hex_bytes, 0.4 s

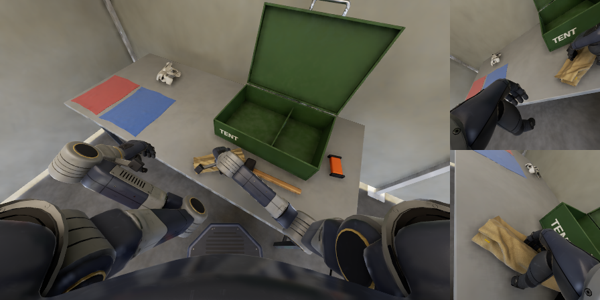R -29 632 331, -1 100 2, -26 -2 97, 76, tips 15 1 125, 21 93 126, 4 92 126, -12 92 122, -28 93 108. L -283 489 262, 0 100 0, -15 0 -99, 43, tips 15 -18 124, 21 -76 125, 4 -76 125, -13 -77 121, -28 -79 110. Base. Head 0 57. Camera 648, 0 84 54, 100 0 0

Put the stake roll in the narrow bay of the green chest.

80080080080080080053D8008377FF7FF7E07FF8017B78008027B78007FF7BC8008008008008008008008C8800800800800800800800800800800800800800800800800800800800800
